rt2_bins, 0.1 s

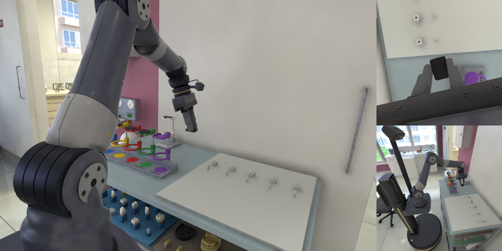R 573 68 179, 11 -30 -95, -98 -20 -6, 29. Base. Camera -121 -366 383, 81 53 -24, 55 -83 4

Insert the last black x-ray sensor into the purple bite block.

0 114 140 134 128 127 119 254 128 128 128
